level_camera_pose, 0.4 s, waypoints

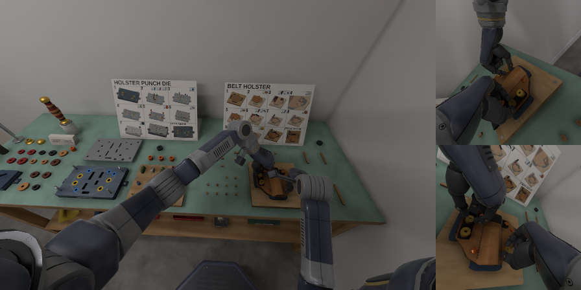R 277 594 306, -1 100 0, 40 1 92, 2, tips 15 36 123, 16 62 125, 7 43 68, -10 41 60, -21 41 54. L 178 590 367, 0 100 0, -96 0 28, 2, tips 15 -36 123, 16 -62 125, 7 -43 68, -10 -40 60, -21 -40 54. Base. Head 3 48. Camera 640, 0 75 67, 100 0 0
R569649326499600500540501592002t500500500i500500500m500500500r500500500l500500500 L545647342500600500404500528002t500500500i500500500m500500500r500500500l500500500 B500500500 E500500

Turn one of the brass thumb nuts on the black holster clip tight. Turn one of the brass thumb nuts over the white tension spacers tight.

R570648327500600499533501594003t501499500i500500499m500500501r500500502l500499501 L545647341500600500402500522004t498502500i500502499m500500501r500500501l500500501 E501500
